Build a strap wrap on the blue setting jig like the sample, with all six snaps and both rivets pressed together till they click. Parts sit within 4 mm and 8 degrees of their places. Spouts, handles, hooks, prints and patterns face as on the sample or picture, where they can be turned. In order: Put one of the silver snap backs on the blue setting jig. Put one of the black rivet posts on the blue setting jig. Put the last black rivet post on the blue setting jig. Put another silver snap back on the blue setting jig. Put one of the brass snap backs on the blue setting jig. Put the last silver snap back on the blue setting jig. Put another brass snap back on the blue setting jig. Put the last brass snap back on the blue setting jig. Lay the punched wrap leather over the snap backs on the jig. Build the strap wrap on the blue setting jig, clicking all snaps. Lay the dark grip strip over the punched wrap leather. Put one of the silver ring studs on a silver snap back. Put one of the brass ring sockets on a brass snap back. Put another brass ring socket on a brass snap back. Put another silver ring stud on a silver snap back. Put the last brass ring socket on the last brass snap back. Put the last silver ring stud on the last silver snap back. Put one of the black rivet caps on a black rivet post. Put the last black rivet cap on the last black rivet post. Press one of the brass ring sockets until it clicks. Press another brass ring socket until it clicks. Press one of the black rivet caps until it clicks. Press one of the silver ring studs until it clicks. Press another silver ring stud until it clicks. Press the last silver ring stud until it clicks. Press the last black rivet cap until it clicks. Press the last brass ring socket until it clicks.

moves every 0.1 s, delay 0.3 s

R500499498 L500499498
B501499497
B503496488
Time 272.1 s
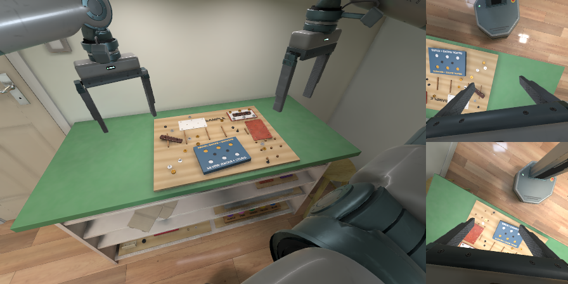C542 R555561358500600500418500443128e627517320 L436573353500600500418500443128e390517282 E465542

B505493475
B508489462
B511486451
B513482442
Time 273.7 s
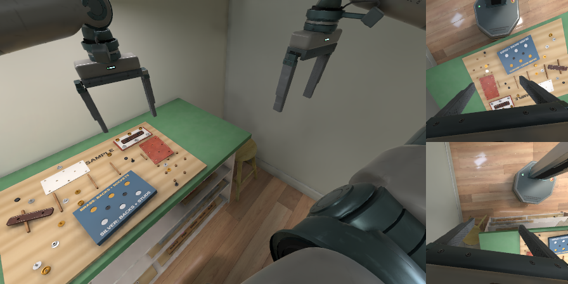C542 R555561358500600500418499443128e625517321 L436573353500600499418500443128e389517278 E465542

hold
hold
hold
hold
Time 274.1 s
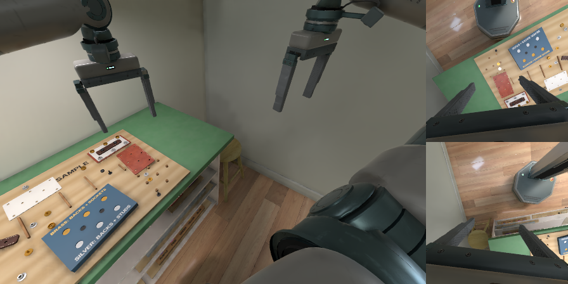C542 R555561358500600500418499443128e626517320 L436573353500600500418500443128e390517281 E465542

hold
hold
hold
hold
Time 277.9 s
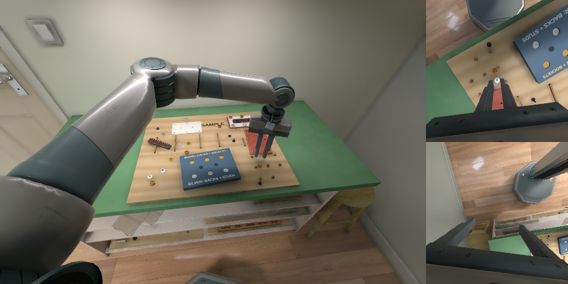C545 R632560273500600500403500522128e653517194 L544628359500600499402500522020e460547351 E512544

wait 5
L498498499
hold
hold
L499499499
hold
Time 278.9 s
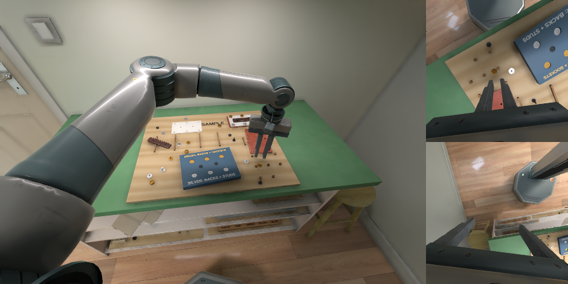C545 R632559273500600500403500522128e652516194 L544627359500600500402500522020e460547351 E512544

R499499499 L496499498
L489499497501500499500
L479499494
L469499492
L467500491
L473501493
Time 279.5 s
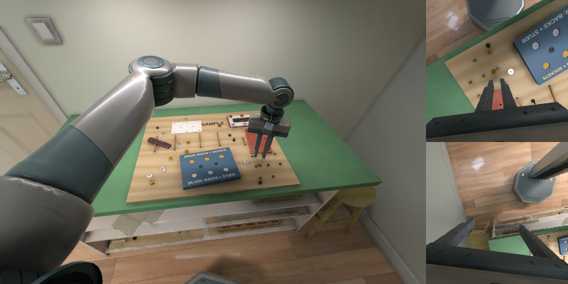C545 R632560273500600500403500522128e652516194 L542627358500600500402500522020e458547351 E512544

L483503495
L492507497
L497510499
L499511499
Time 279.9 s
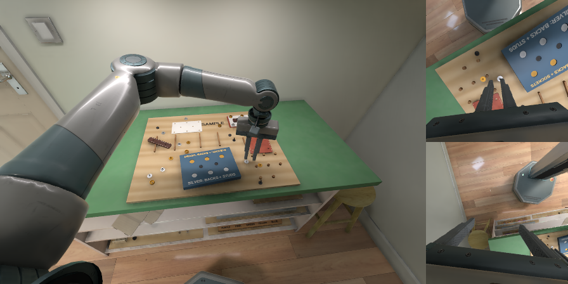C545 R632559273500600500403500522128e653516194 L533627356501600501402501522020e448546353 E512544

L499508499
L499505499
L499502500
hold
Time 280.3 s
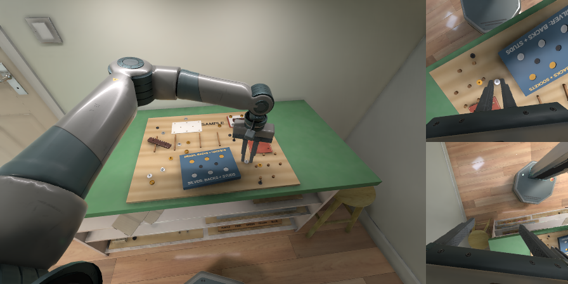C545 R632560273500600500403500522128e653516194 L531630356500600500402500522020e446548353 E512544

hold
hold
L499499499500499500480
L499498499
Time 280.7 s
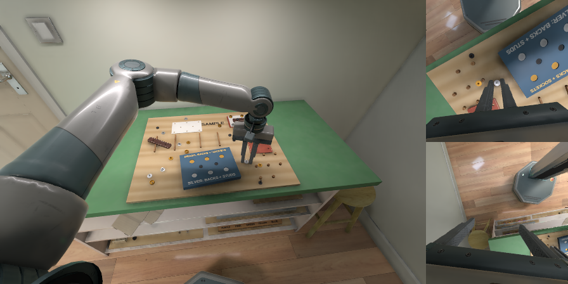C545 R632560273500600500403500522128e653516194 L531632356500600500402500522020e446549353 E512544

L499492499e502493500
L498484499
L492476495
L484474491
L471476484
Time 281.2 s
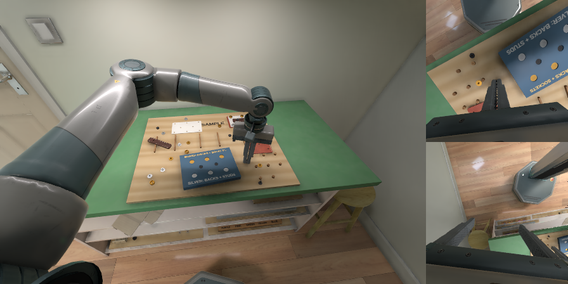C545 R632561273500600500402500522128e653517194 L531632356500600500402500521003e447550353 E512544

L461481479
L457490475
L459496476e465494496
L468501482
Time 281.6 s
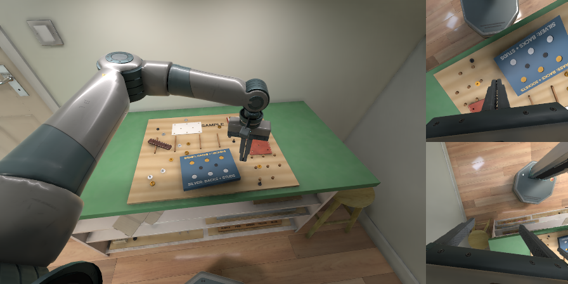C545 R632562273500600500402500522128e653518194 L524624352501600501402500521003e441545353 E512544

L478502488
L489500493
hold
hold
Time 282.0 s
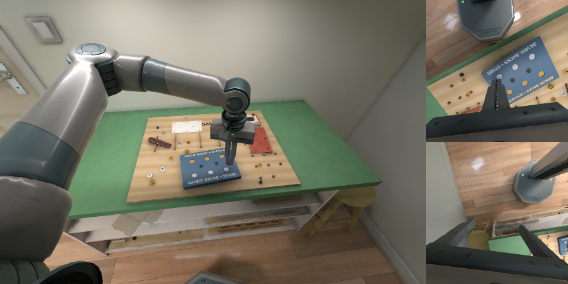C545 R632559273500600500403500522128e653516194 L511621345501600501402501521003e428540352 E512544

hold
hold
L499509500
L499518500500501500500
L499521500
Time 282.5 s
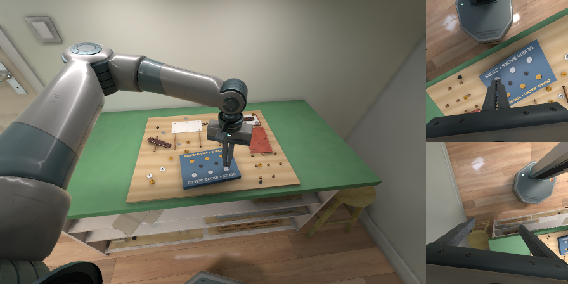C545 R632559273500600500403500522128e653516194 L510621344500600500402500521003e426540352 E512544

L499515500
L499508499
hold
hold
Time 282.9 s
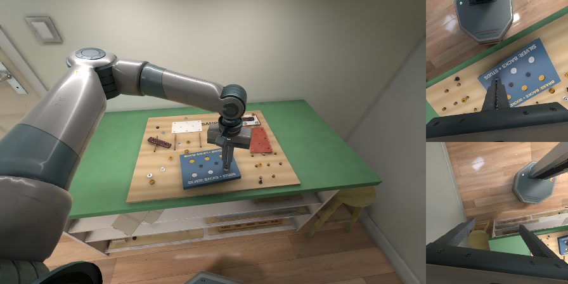C545 R632559273500600500403500522128e653516194 L510626344500600500402500522003e426543352 E512544

hold
L499500499500500500517
hold
hold
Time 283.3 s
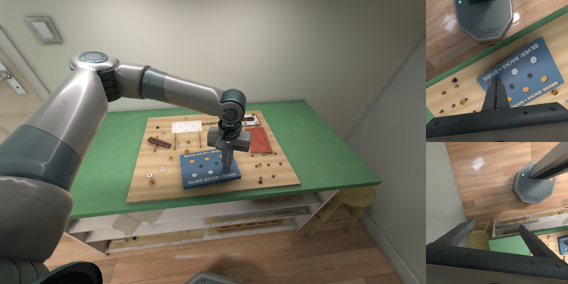C545 R632559273500600500403500522128e653516194 L510628344500600500402500522003e426545353 E512544

hold
L499497500
L499492500
L500486499
L506485496
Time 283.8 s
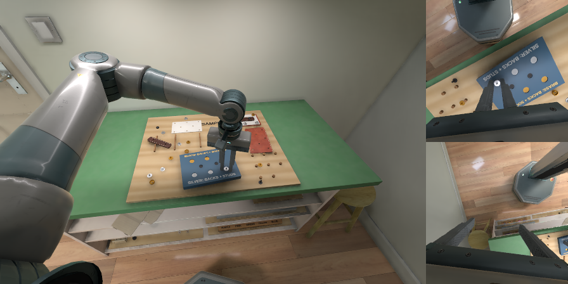C545 R632559273500600500403500522128e653516194 L509628344500600500402500522020e426545353 E512544

L513487493
L526492488
L537496484e543497502
L546500480e552498501
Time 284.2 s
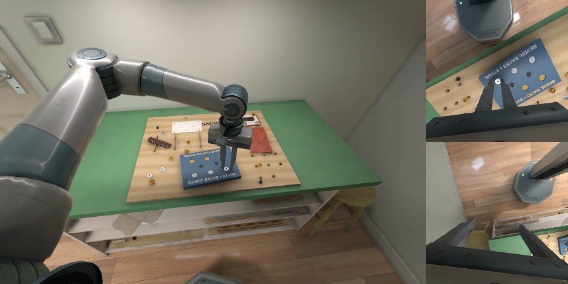C545 R632559273500600500403500522128e653516194 L511624343500600500402500522020e427543352 E512544

L548502479
L544505480
L539506482
L529507487
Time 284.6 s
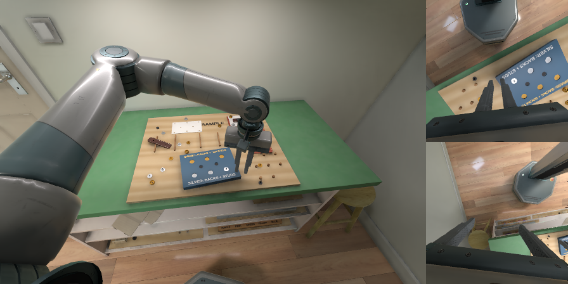C545 R632560273500600500403500522128e653517194 L524624338500600500402500522020e440542353 E512544

L519508491
L509506495
hold
hold
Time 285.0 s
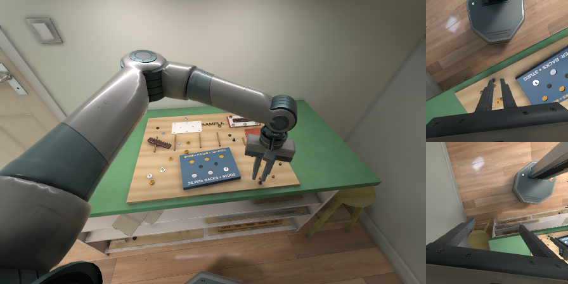C545 R632560273500600500403500522128e652516194 L538626332499600500402499522020e456544352 E512544

L499499500
hold
L499500500
L499506499
L499512499
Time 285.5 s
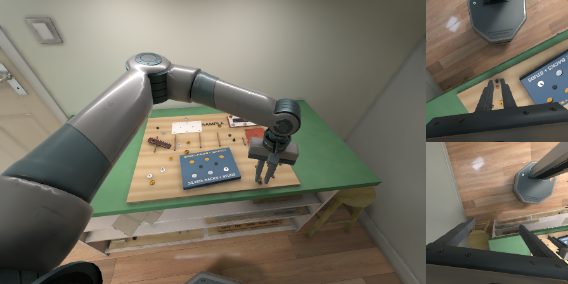C545 R632560273500600500403500522128e653516194 L539628331500600500402500522020e458545351 E512544

L499513499
L499509500
L499505500
hold
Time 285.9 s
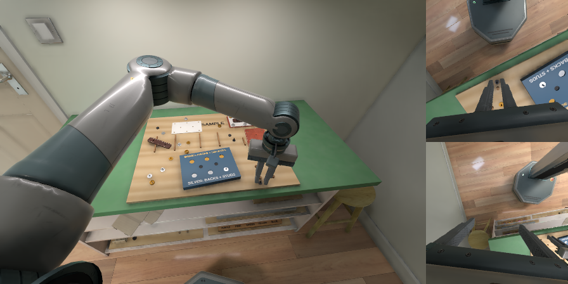C545 R632560273500600500403500522128e653516194 L539630331500600500402500522020e458547352 E512544

hold
hold
L499499499500500500480
hold
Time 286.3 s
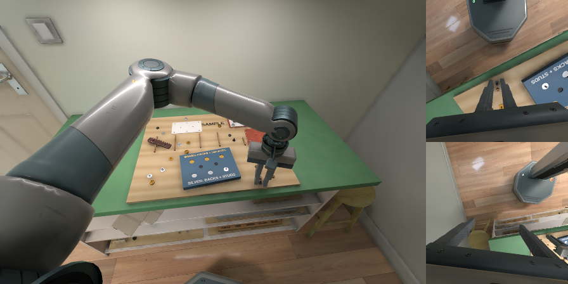C545 R632560273500600500403500522128e653516194 L539633331500600500402500522020e458548352 E512544

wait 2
L499498499
L499492499
L498484500
L492476503
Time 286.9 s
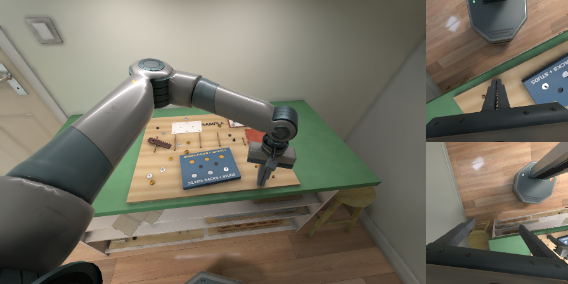C545 R632560273500600500403500522128e653516194 L539633331500600500402500522003e459548352 E512544

L484472507e483480501
L471473512
L460479518
L452487521
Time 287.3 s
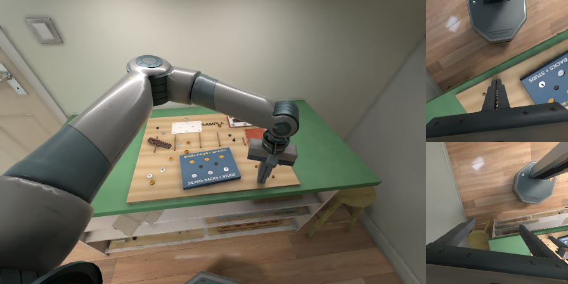C545 R632560273500600500403500522128e652516194 L539628332500600500402500522003e457546352 E512544

L450494523
L449498523
L450500522
L453501521e454500495
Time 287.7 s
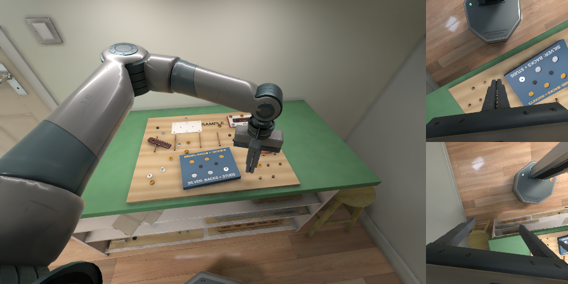C545 R632560273500600500403500522128e653516194 L527620338500600500402500522003e444540353 E512544

L458502518
L468503514
L479503509
L489503504
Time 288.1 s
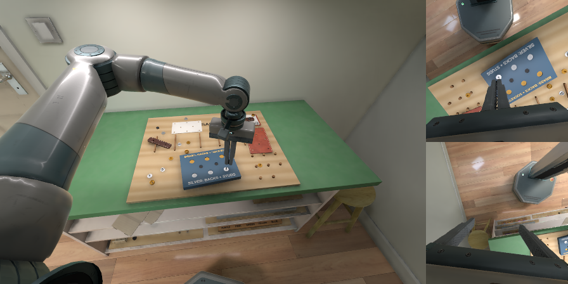C545 R632560273500600500403500522128e653517194 L509620346500600500402500522003e425541352 E512544

hold
L498500500
hold
hold
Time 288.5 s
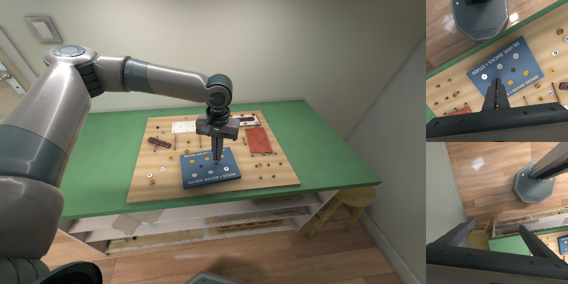C545 R633559273500600500403500522128e653516194 L501621350500600500402500522003e417541350 E512544

L499509499
L499518499
L499520499
L499515499
L499507499
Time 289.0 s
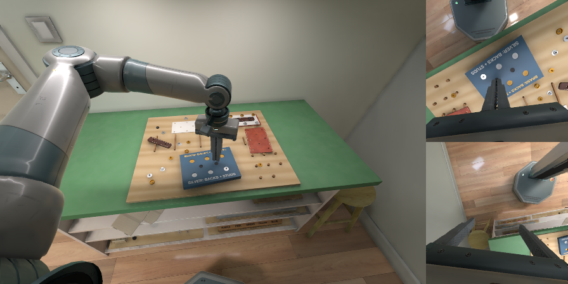C545 R632559273500600500403500522128e653516194 L500622350500600500402500522003e416541351 E512544

hold
hold
hold
L499500499500499500517
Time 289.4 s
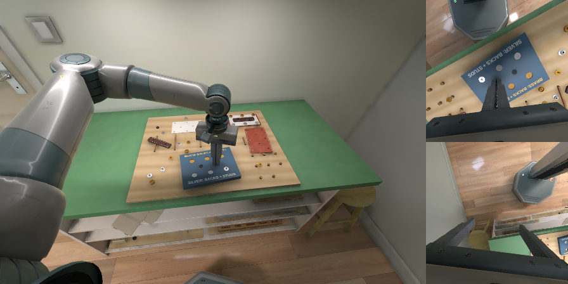C545 R632559273500600500403500522128e653516194 L500628350500600500402500522003e417545351 E512544

hold
hold
hold
L499494500
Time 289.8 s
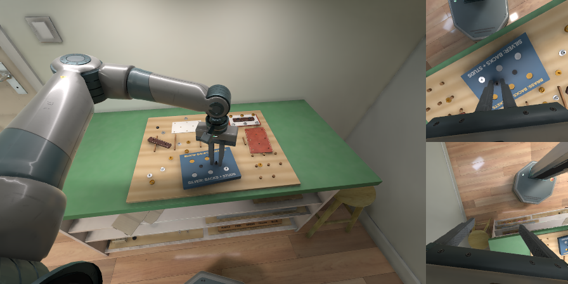C545 R632559273500600500403500522128e653516194 L500628350500600500402500521020e417545351 E512544

L499485500
L501480503
L504482508
L511489519e512492502
L517494531
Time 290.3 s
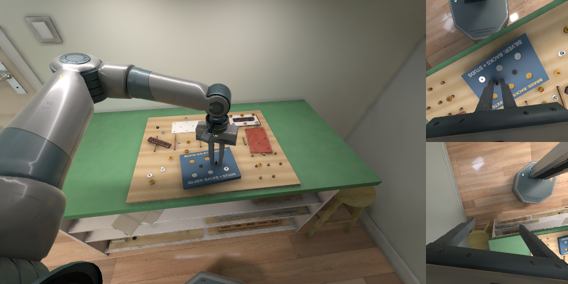C545 R632559273500600500403500522128e653516194 L500626350500600500402500521020e417545351 E512544

L522498540
L524500544
L525500546
L525500546
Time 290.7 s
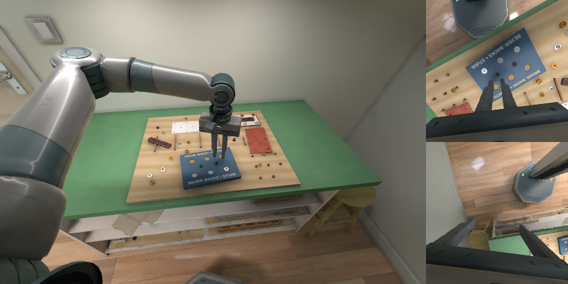C545 R633559273500600500403500522128e653516194 L504622356500600500402500521020e420542351 E512544

L524502544
L522506541e536508502
L518510533e532508501
L512512524
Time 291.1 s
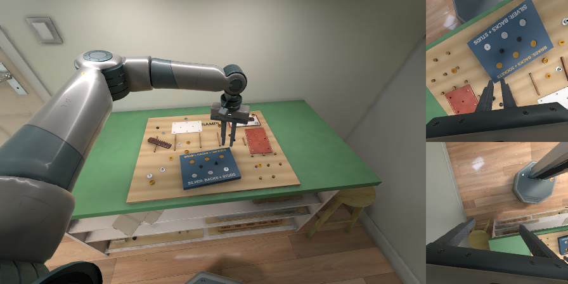C545 R632560273500600500402500522128e653517194 L513622373499600499402500521020e431544353 E512544

L507511514
hold
hold
hold
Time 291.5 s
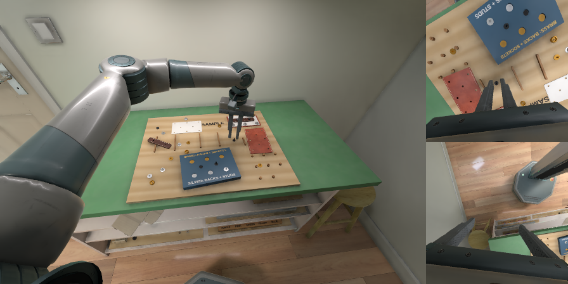C545 R632560273500600500402500522128e653517194 L520626385499600499402500521020e442547353 E512544

hold
hold
L499506500
L499512500500501499500
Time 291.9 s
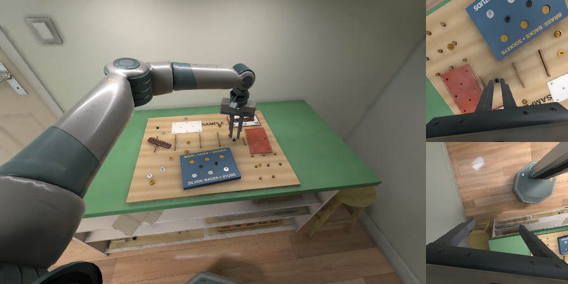C545 R632560273500600500403500522128e653517194 L521627387500600500402500521020e444548353 E512544

L499514499
L499510499
hold
hold
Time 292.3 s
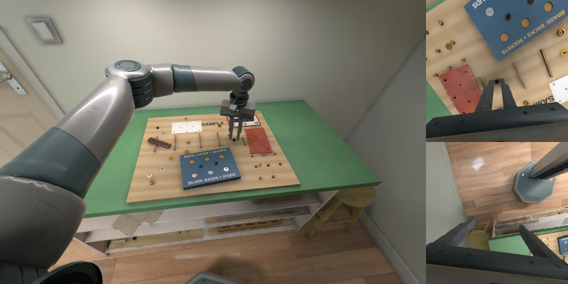C545 R632560273500600500403500522128e653517194 L521630387500600500402500522020e444550353 E512544

hold
L499499500500500500480
hold
hold
hold
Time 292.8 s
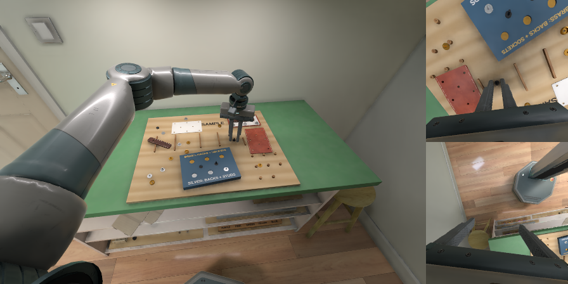C545 R632560273500600500403500522128e653517194 L521632387500600500402500522020e443552353 E512544

L499498499
L499492499
L498485498
L493476492
L486471484
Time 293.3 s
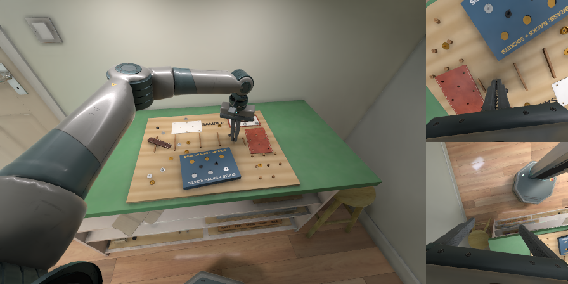C545 R632560273500600500403500522128e653517194 L521632387500600500402500522003e444552353 E512544

L474471471e466479498
L463477460e457481497
L456486452e451487495
L454494448e450493493
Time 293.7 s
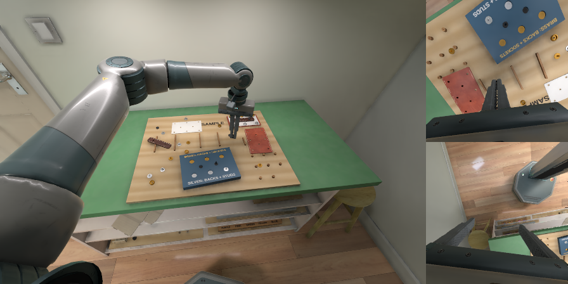C545 R632560273500600500403500522128e653517194 L518624384501600501402500522003e440548353 E512544

L454499448e452495491
L454501448
L457502452
L462503457
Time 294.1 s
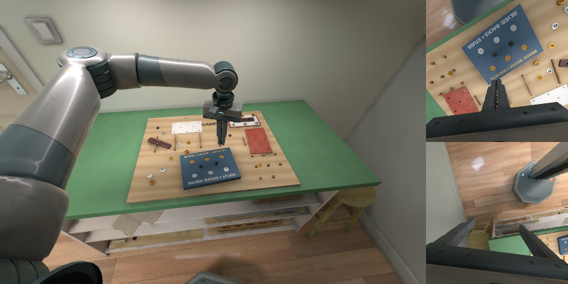C545 R632560273500600500402500522128e653517194 L504619367501600501402501522003e422542352 E512544

L471504467
L480505477
L489504488
hold
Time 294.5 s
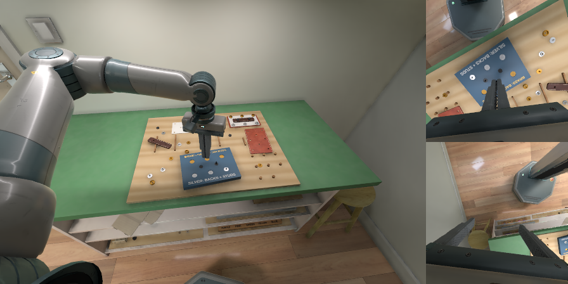C545 R633560273500600500403500522128e653517194 L489620351501600501402501522003e406541348 E512544

hold
hold
L499509499
L499518500
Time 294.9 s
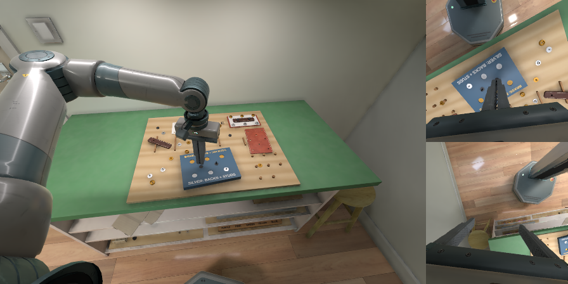C545 R633560273500600500403500522128e653517194 L486622347500600500402500522003e401542346 E512544

L499520500
L499515500
L499507499
L499503499
hold
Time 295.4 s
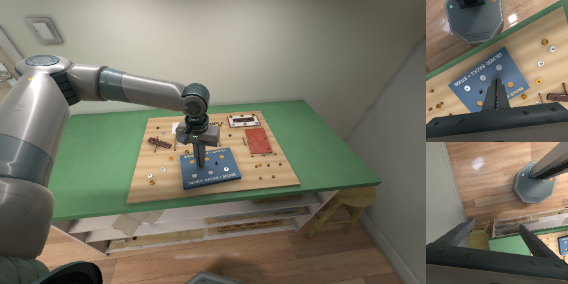C545 R633560273500600500403500522128e653517194 L486627347500600500402500522003e402545347 E512544

hold
hold
L499499499500500500517
hold
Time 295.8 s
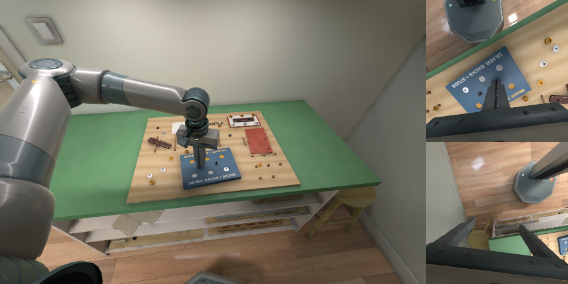C545 R633560273500600500403500522128e653517194 L486629347500600500402500522003e402547347 E512544

hold
hold
L499495499
L499486500e500488499
L495481499500499500500e495486497
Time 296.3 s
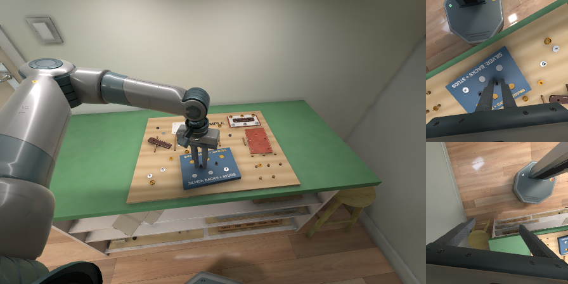C545 R633560273500600500403500522128e653517194 L486629347500600500402500522020e402547347 E512544

L487483497
L473489494500498500500
L458494492500498500500
L447497491500497500500
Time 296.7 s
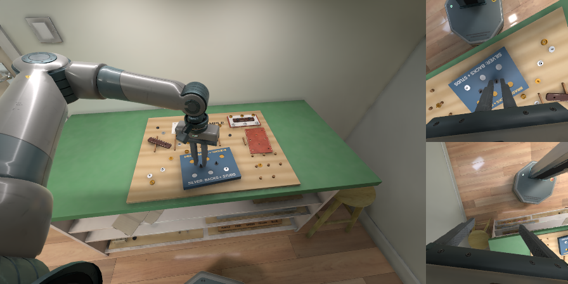C545 R633559273500600500403500522128e653516194 L485624347500600500402500521020e401543346 E512544

L441499490500497500500
L439500489500497500500e443503464
L439501489500497500500
L442503489500497501500
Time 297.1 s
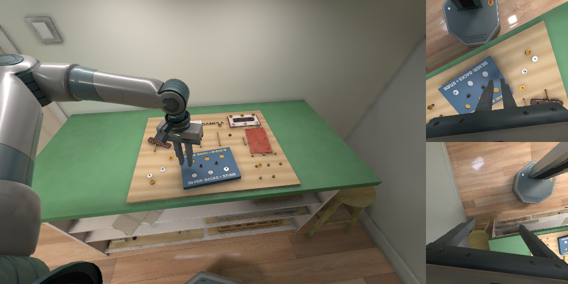C545 R632559273500600500403500522128e653516194 L470622345500600500402500519020e389542340 E512544

L446507490500497501500
L455510492
L468513494500498500500
L481511496
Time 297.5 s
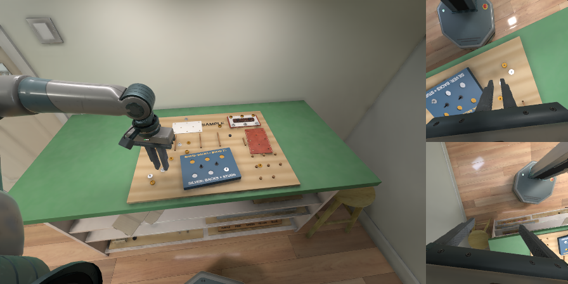C545 R633560273500600500402500522128e653517194 L449623341501600500401501515020e368545327 E512544

hold
L497502499
hold
hold
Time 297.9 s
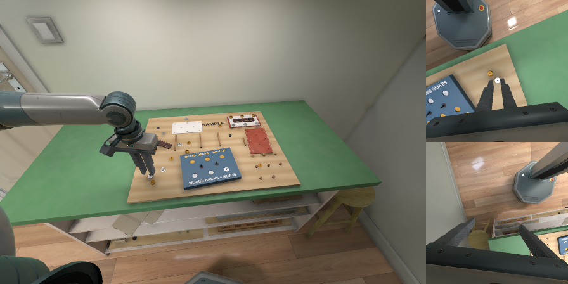C545 R633560273500600500403500522128e654517194 L439627340501600500401501513020e358549316 E512544

hold
L500506500
L500512500
L500514500
L500510500
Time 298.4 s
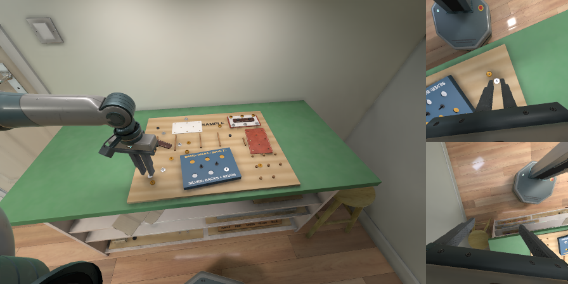C545 R633560273500600500403500522128e653517194 L438628340500600500401500513020e357549316 E512544

L500505500500500500500
hold
hold
hold
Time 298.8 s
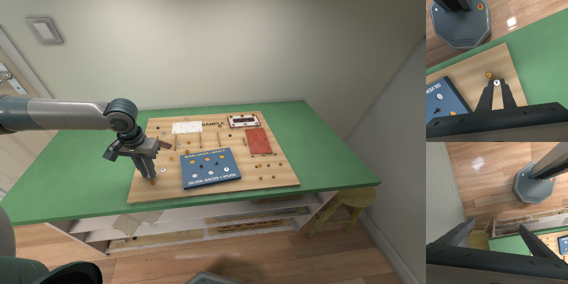C545 R633560273500600500403500522128e653517194 L438632340500600500401500513020e358551316 E512544

L499499499500500500480
hold
hold
hold
L500496499
